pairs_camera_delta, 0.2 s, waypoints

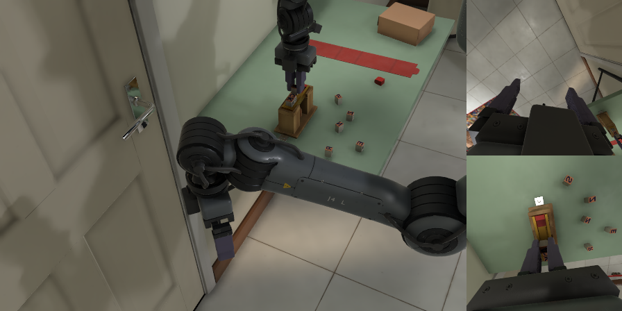R 166 -183 1394, 9 69 71, 86 30 -41, 17. L -26 130 929, 9 69 72, -26 -68 69, 94. Base. Camera 1806, -9 -69 -72

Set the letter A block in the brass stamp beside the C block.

R: position x=+1 y=+7 z=+6 rotation rx=+0.2 ry=-0.2 rz=+0.0 grip=-17 | L: position x=+0 y=+0 z=+0 | base forward=+0 left=+0 turn_left=+0.0
